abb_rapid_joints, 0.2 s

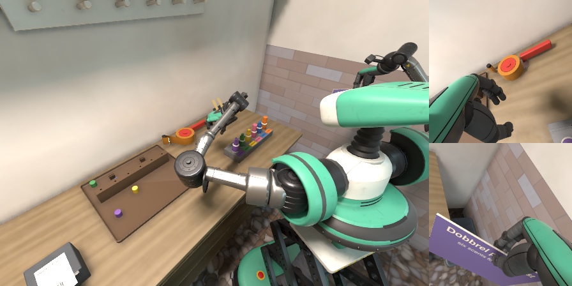R joints 130 87 -73 117 -95 106 -136, 395 -394 342, 0 0 -100, 94 -33 0, 0, tips 16 39 124, 25 51 126, 5 52 125, -10 43 56, -22 42 51. L joints 92 59 -66 116 54 -105 86, 527 262 180, 5 -3 -100, -77 -64 -2, 39, tips 15 -20 124, 24 -74 125, 7 -74 125, -10 -40 66, -21 -39 60. Torso joints 211. Base. Camera -177 538 717, 72 -27 -63, -34 -94 2
T_ROB_R: MoveAbsJ [129.9,87.0,-73.0,117.1,-95.2,106.5,-136.1], vmax, fine, tool0;
T_ROB_R: g_MoveTo 0.0;
T_ROB_R: Set_thumb [15.6,38.6,124.1];
T_ROB_R: Set_index [24.6,51.0,125.6];
T_ROB_R: Set_middle [5.4,52.2,125.3];
T_ROB_R: Set_ring [-10.1,43.1,55.9];
T_ROB_R: Set_little [-21.8,41.6,50.8];
T_ROB_L: MoveAbsJ [91.7,59.0,-66.4,115.9,54.2,-105.0,86.0], vmax, fine, tool0;
T_ROB_L: g_MoveTo 39.0;
T_ROB_L: Set_thumb [14.9,-19.7,124.0];
T_ROB_L: Set_index [23.8,-73.8,125.2];
T_ROB_L: Set_middle [6.5,-73.7,124.7];
T_ROB_L: Set_ring [-9.8,-40.0,66.0];
T_ROB_L: Set_little [-21.4,-38.7,59.6];
Set_torso [211.0];
Set_base [0.0,0.0,0.0];

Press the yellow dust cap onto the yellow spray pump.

T_ROB_R: MoveAbsJ [130.0,86.9,-72.9,117.0,-95.2,106.6,-136.2], vmax, fine, tool0;
T_ROB_R: Set_thumb [18.6,59.4,115.4];
T_ROB_R: Set_index [20.9,39.7,120.5];
T_ROB_R: Set_middle [5.0,43.9,121.0];
T_ROB_R: Set_ring [-10.4,42.5,56.2];
T_ROB_R: Set_little [-21.5,41.6,50.8];
T_ROB_L: MoveAbsJ [90.9,66.4,-65.4,116.9,55.0,-104.8,86.2], vmax, fine, tool0;
T_ROB_L: g_MoveTo 38.6;
T_ROB_L: Set_thumb [15.0,-20.3,124.1];
T_ROB_L: Set_ring [-9.9,-40.0,66.2];
T_ROB_L: Set_little [-21.2,-38.7,59.6];
Set_base [0.0,-0.2,0.0];
